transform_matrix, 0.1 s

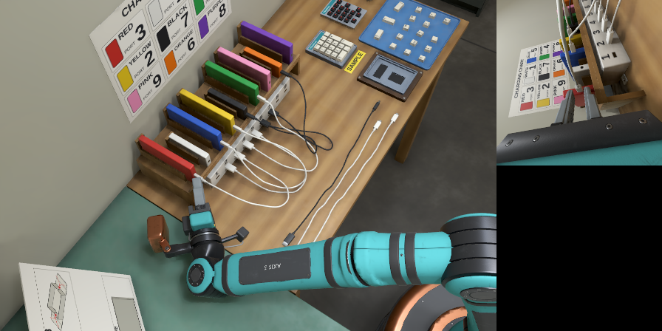R 828 92 110, 65 -76 1, 1 -1 -100, 19. Camera 380 472 1199, 30 -39 -87, -86 -51 -6
matrix: -0.757 0.010 0.654 0.828 -0.654 -0.009 -0.757 0.092 -0.002 -1.000 0.013 0.110; gripper: 0.019

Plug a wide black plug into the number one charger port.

matrix: -0.730 0.025 0.683 0.805 -0.683 0.012 -0.731 0.111 -0.026 -1.000 0.009 0.127
